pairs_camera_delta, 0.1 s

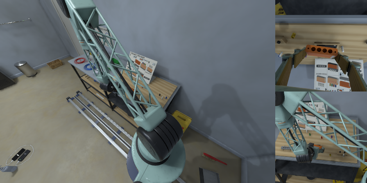R -75 -18 1001, 45 7 89, -72 -56 41, 113. Base. Camera 860, 0 -66 -75

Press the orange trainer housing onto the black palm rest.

position x=+3 y=-10 z=+6 rotation rx=-7.0 ry=-6.7 rz=+9.8 grip=-13 | base forward=+0 left=+0 turn_left=+0.0
